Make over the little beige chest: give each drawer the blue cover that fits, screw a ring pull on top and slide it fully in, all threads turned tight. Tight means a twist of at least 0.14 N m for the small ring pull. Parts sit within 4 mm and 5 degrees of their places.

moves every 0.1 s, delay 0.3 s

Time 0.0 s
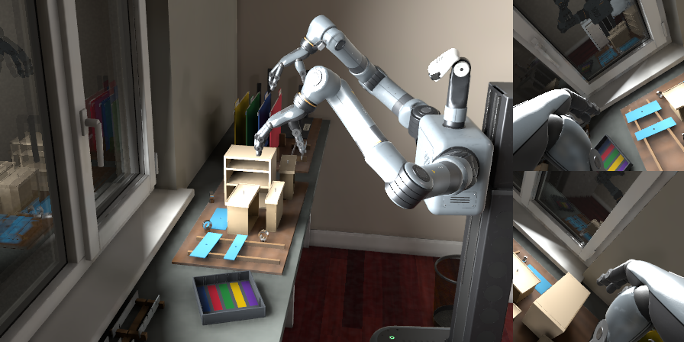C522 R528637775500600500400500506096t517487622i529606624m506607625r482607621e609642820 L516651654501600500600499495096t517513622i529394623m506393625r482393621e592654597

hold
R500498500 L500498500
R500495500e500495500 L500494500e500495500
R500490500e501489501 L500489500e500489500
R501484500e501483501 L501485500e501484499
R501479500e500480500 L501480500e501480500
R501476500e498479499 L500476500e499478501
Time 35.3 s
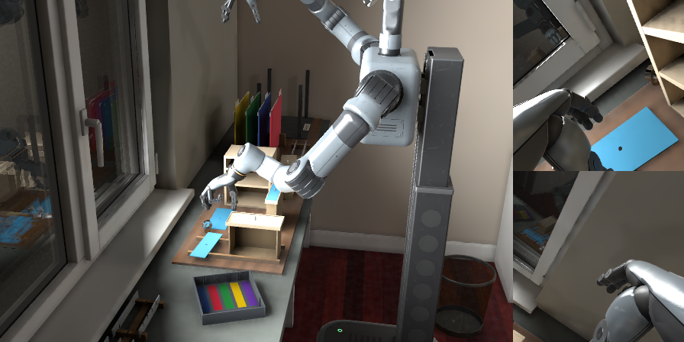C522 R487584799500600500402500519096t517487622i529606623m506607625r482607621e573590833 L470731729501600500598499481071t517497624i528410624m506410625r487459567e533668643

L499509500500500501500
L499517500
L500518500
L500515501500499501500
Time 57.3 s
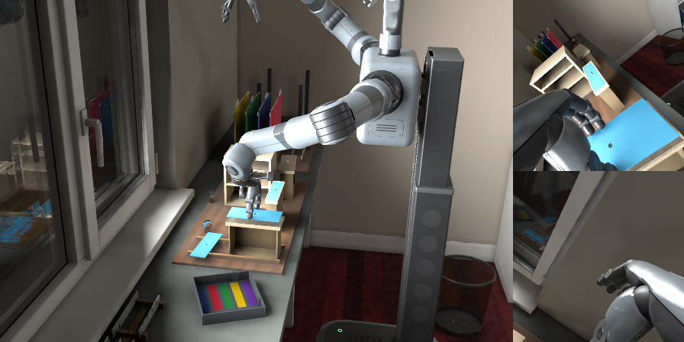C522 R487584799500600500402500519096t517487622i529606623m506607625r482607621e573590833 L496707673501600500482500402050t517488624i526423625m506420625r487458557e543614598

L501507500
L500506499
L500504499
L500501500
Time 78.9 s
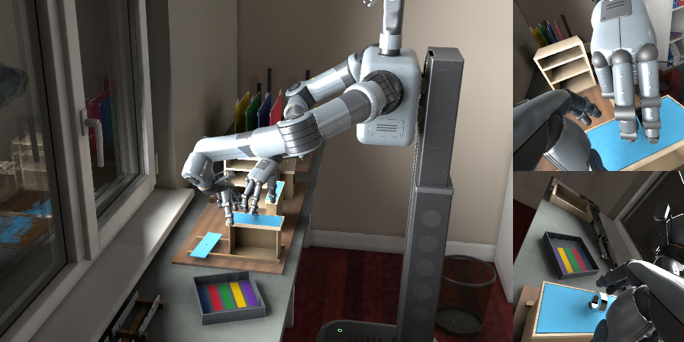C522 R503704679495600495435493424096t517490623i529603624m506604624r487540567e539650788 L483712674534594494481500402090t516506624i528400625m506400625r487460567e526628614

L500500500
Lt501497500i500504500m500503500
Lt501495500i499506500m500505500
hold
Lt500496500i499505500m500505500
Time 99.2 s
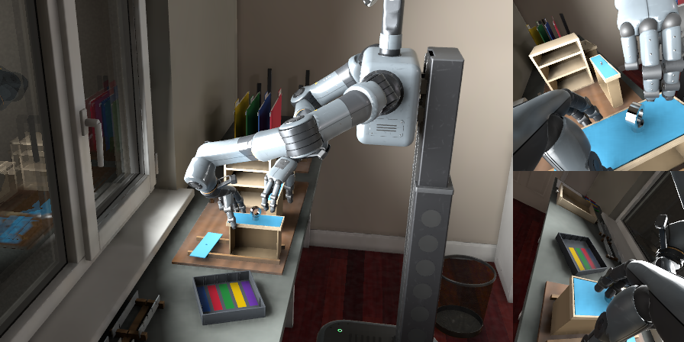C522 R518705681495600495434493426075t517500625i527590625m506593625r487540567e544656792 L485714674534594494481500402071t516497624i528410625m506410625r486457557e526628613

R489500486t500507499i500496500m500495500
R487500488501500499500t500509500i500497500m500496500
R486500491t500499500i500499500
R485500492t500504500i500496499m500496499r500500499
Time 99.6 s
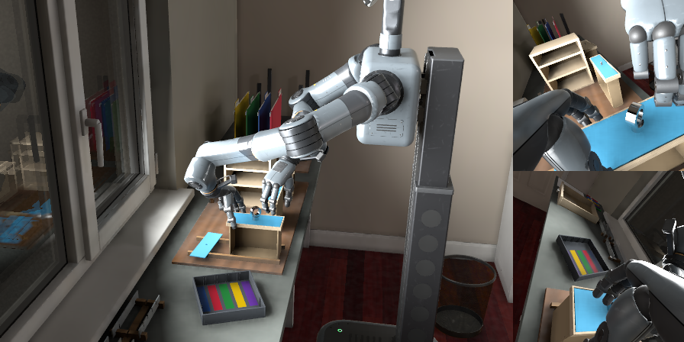C522 R514705675496600496434495425058t517506624i527581625m506580625r487540567e542656785 L485714674534594494481500402071t516497624i528410625m506410625r486457557e526628613

R484500495500499500500i500499500m500500499r500500501 Lt504460494i499522499m499520497
R484500498501499500500i500499500m500501500r500500501
R484500502501500499500t500505499
R485500504t500505500i500497500m500498500r500500499e495492500
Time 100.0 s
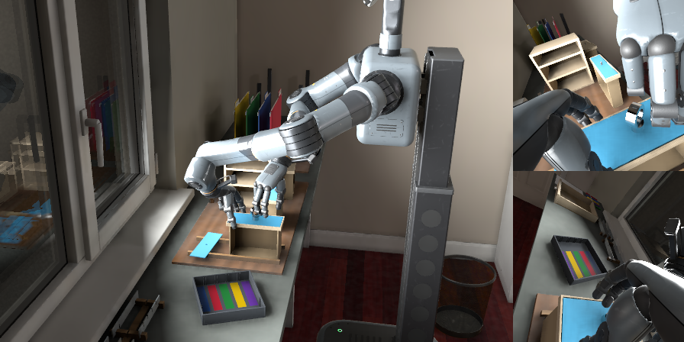C522 R508705671497600497434496425050t517511624i526578624m506577624r487540566e539654780 L485714674534594494481500402071t516497624i528410625m506410625r486457557e526628613

R487500506t500501500i500500499m500499500r500500499
R489501506501500500500t500501500i500501500m500501500
R492500503501500499500m500501500
R496500499501500499500
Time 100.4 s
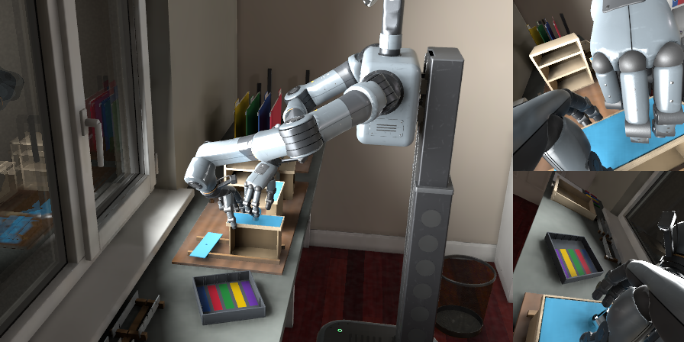C522 R502705673498600498434498425045t517516623i526577625m506577624r487540567e538652780 L485714674534594494481500402071t516497624i528410625m506410625r486457557e526628613

hold
R500501499t500499500
hold
hold
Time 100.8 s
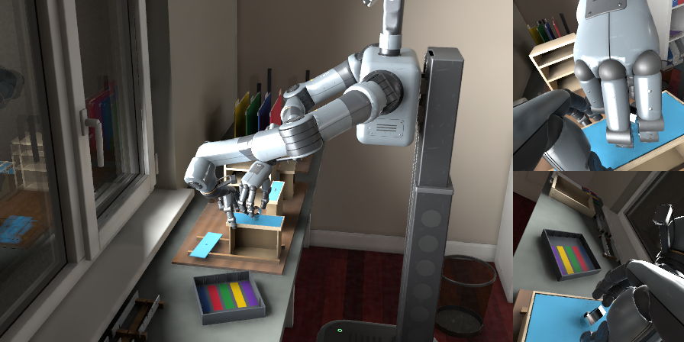C522 R499705674499600500434499425046t517516623i526578625m506578624r487540566e537650780 L485714674534594494481500402071t516497624i528410625m506410625r486457557e526628613

R500500500500494500500t500502500i500498500m500498500
R500500499500487500500t500505500i500495500m500495500 Lt505460494i499522499m499520497
R499500500500481500500t500501500i500498500m500498500
R500500500500476500500t500505500i500498500m500498500
R500499500500473500500t500501500i500498500m500498500
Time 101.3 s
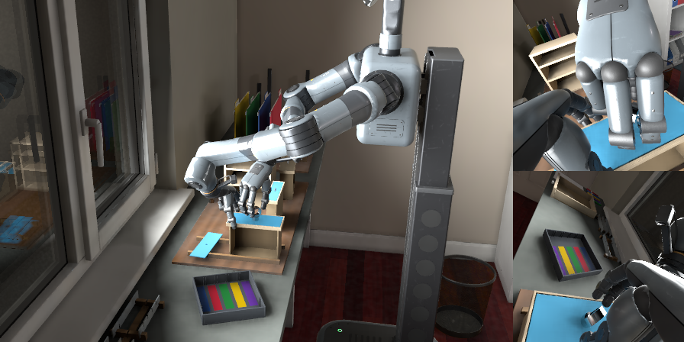C522 R499705673499600500439499421045t517516623i526577625m506577624r487540566e536648780 L485714674534594494481500402071t516497624i528410625m506410625r486457557e526628613

R500499500500472500500t500503500
R499500501500471500500t500508499i500494499m500495499r500500498
R500500500500472500500t500502500i500498500m500499500r500500501
R500500500500475500500t500499500i500501500m500501500r500500501
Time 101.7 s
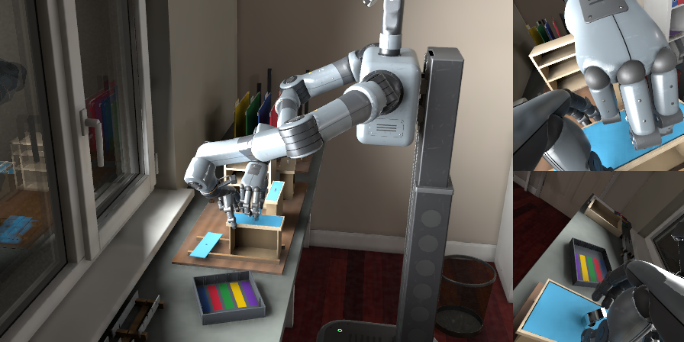C522 R499705673499600500467499406038t517520623i526575625m506574624r487540566e533641780 L485714674534594494481500402071t517497624i528410625m506410625r486457557e526628613

R502500499500479499500
R501499500500488499500
R501500500
Rt500499500
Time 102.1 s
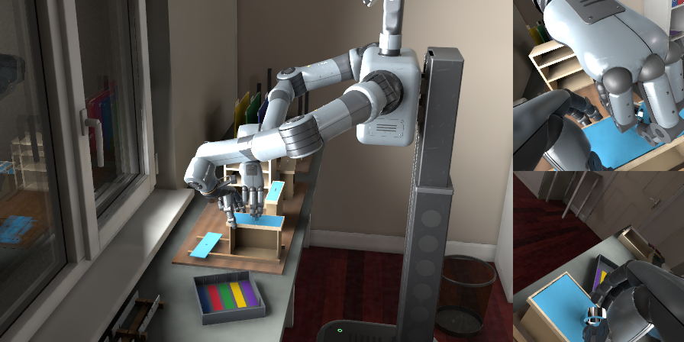C522 R499705674499600499511499401033t517522623i526572625m506572624r487540567e530635775 L485714674534594494481500402071t517497624i528410625m506410625r486457557e526628613

hold
Rt500502500i500497500m500498500
Rt500504500i500495500m500496500
Rt500504500m500496500 L500501500
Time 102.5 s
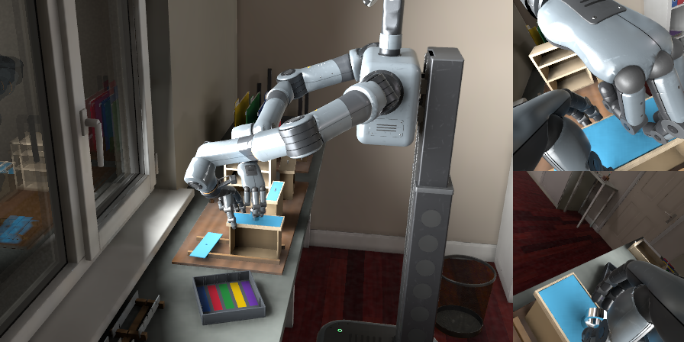C522 R499705673500600499517499402036t517521623i526573625m506573624r487540567e530635774 L485714674534594494481500402071t517497624i528410625m506410625r486457557e526628613

Rt500504500i500495500m500496500
Rt500503500i500495500m500496500
Rt500503500i500495500m500496500
Rt500503500i500495500m500496500
Rt500503500i500495500m500496500
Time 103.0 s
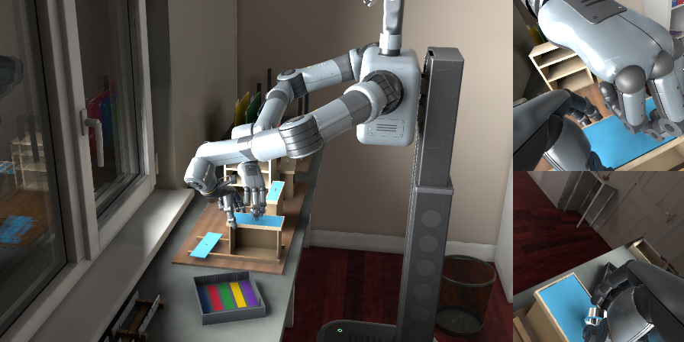C522 R499705673500600499517499402027t517525623i525568625m506569624r487540567e530635774 L485714674534594494481500402071t517497624i528410625m506410625r486457557e526628614

Rt500503500i500495500m500496500
Rt500504500i500495500m500495500
Rt500504500i500495500m500501500
Rt500504500i499495500m500501500
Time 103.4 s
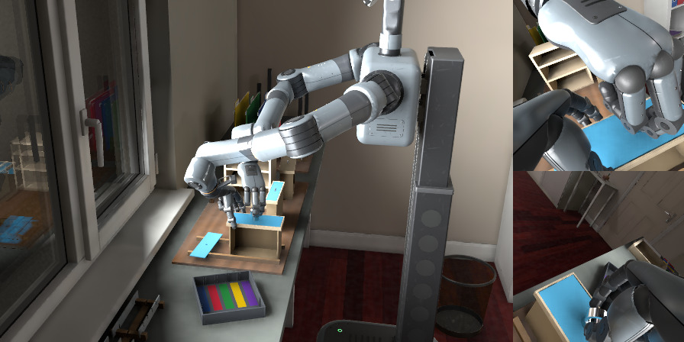C522 R499705673500600499517499402017t517529623i525561625m506563624r487540567e530635774 L485714674534594494481500402071t517497624i528410625m506410625r486457557e526628614

Rt500504500
Rt500504500i500499499
Rt500505499i500494498m500497499
Rt502517493i499488495m500491496r500500497
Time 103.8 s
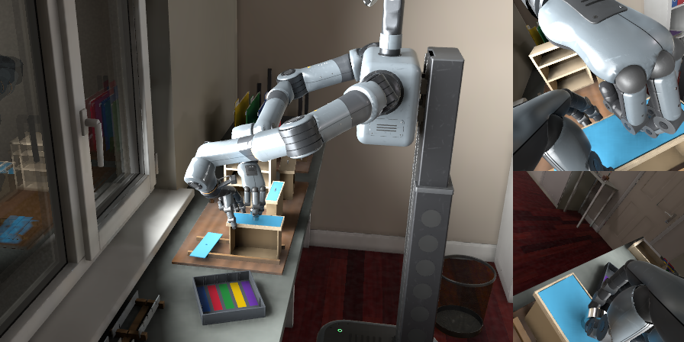C522 R499705673500600499517499402011t517532623i524557625m506563625r487540567e530635774 L485714674534594494481500402071t517497624i528410625m506410625r486457557e526628614

Rt504528487i499482492m500486493
R500499500t505529486i499482492m500486493r500500497
Ri499482492r500500497
Rr500500497
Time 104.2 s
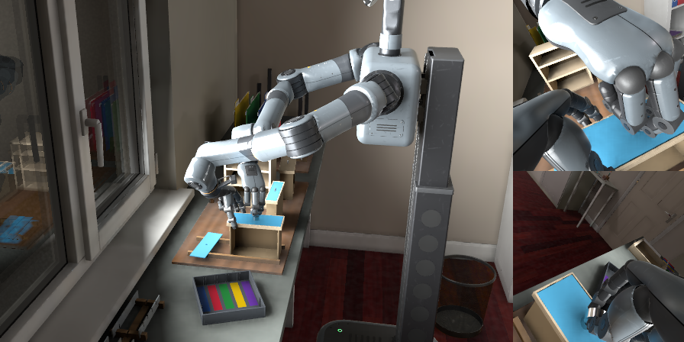C522 R499706673500600499517499402003t516538622i524554624m506560623r487540565e530636774 L485714674534594494481500402071t519497624i528410625m506410625r486457557e526628613

Ri499485494r500500497 Lt501460494i499523499m499519498
Rm500487495r500500497
hold
R501498500501501500500i499486493r500501497
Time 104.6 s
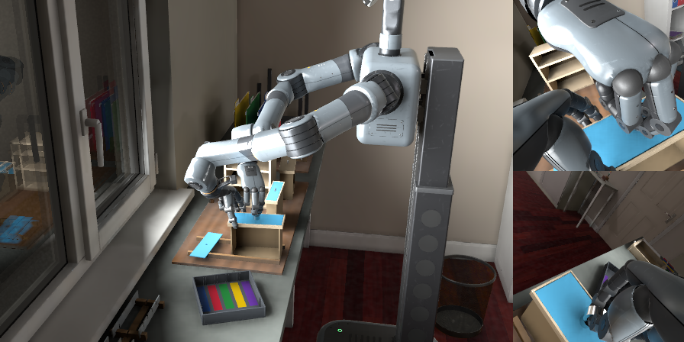C522 R499706673500600499517499402000t517539622i524552624m506560623r487540562e530636774 L485714674534594494481501402071t519497624i528410625m506410625r486457557e526628613

R501498500501507500500 Lt500460494i499523499m499520497
R501499499501515500500
R501498499501519500500r500501499
R501498500500519500500 Lt499460494i499523499m499520497
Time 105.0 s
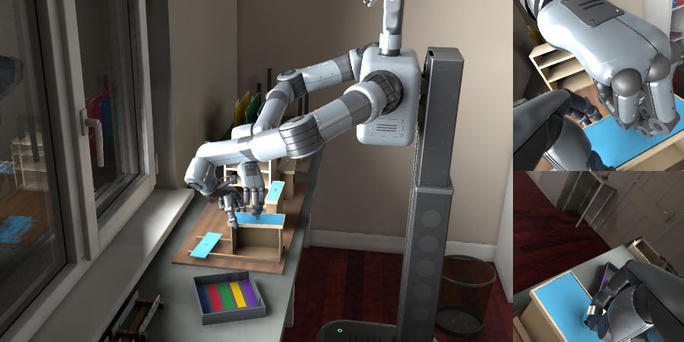C522 R499706674500600499515499401000t517539622i524552624m506559623r487541558e530636774 L485714674534594494481501402071t519497624i528409625m506410625r486457557e526628613

R501498499500519500500 Li499523499m499520497
R502498499500520500500 Li499523499m499520497
R502498499500520500500 Li499522499m499520497
R502498499501519500500 Li499523499m499520497
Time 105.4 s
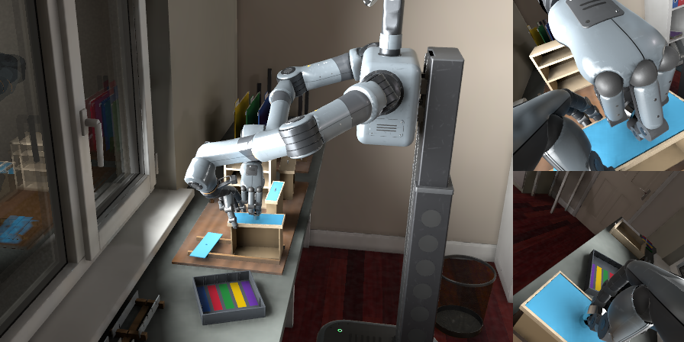C522 R498706673500600499485499401000t517539622i524552624m506559623r487542557e530635779 L485714674534594494482501402071t518497624i528410625m506410625r486457557e526628613

R502498499501519500500 Li499523499m499520497
R502498499500519500500 Li499522499m499520497
R502498499500519500500 Li499522499m499520497
R502498499500519499500 Li499523499m499520497
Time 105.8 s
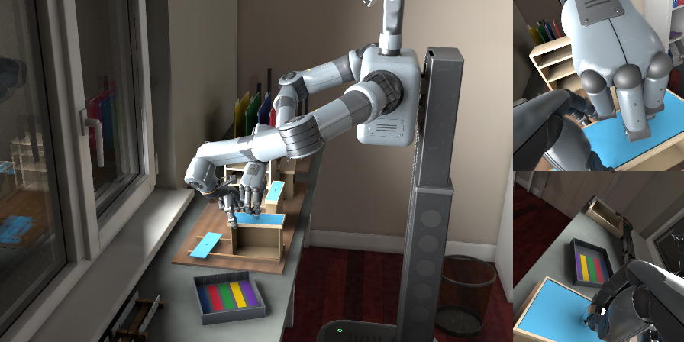C522 R498706674499600500457500410000t517539622i524552624m506559623r487542557e533641781 L485714674534594494481500402071t518497624i528410625m506410625r486457557e526628613

R502498498500519499500 Li499523499m499520497
R502498498500520500500 Li499522499m499520497
R502497498500520500500e504509492 Li499522499m499520497
R502497498500519499500 Li499522499m499520497
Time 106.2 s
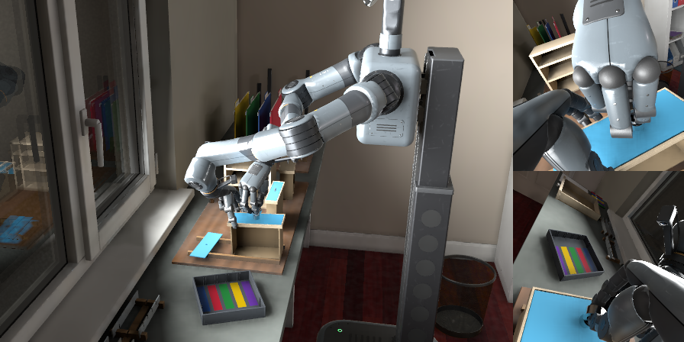C522 R498706674499600500433499426000t517539622i524552624m506559623r487542557e536648779 L485714674534594494481500402071t517497624i528410625m506410625r486457557e526628613

R502498498500519499500t504524488m500487493r500501500 Li499522499m499520497
R502498498500519500500 Li499522499m499520497
R502498498500519500500 Li499522499m499520497
R502498498500519499500 Li499522499m499520497
